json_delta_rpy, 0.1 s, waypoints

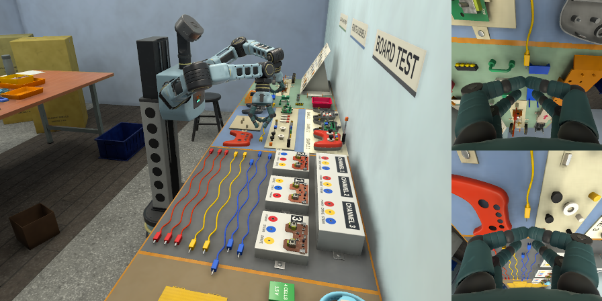R 464 -261 73, 2 -32 -95, 100 5 1, 0, tips 19 -4 109, 19 8 109, -19 17 131, -19 -17 132. L 474 260 74, 0 32 -95, -100 -3 -1, 0, tips 19 4 109, 19 -8 109, -19 -17 131, -19 17 131. Base. Camera 602 -1496 539, -21 88 -43, 97 22 -1

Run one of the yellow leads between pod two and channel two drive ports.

{"right": {"position": {"x": 2.8, "y": 2.8, "z": -5.7}, "rotation": {"roll": 0.6, "pitch": 0.4, "yaw": 0.4}, "thumb": {"thumb_x": 0.0, "thumb_y": 1.1, "thumb_z": -1.7}, "index": {"index_x": 0.0, "index_y": -2.1, "index_z": -1.8}, "middle": {"middle_x": 0.0, "middle_y": -0.4, "middle_z": 0.3}, "ring": {"ring_x": 0.0, "ring_y": 0.1, "ring_z": 0.0}}, "left": {"position": {"x": 2.6, "y": -2.8, "z": -5.9}, "rotation": {"roll": -0.7, "pitch": 0.4, "yaw": 0.0}, "thumb": {"thumb_x": 0.0, "thumb_y": -1.0, "thumb_z": -1.4}, "index": {"index_x": 0.0, "index_y": 2.7, "index_z": -1.6}, "middle": {"middle_x": 0.0, "middle_y": -0.3, "middle_z": 0.3}, "ring": {"ring_x": 0.0, "ring_y": -0.2, "ring_z": -0.2}}, "base": {"forward": 0.4, "left": -0.1, "turn_left": 0.0}}
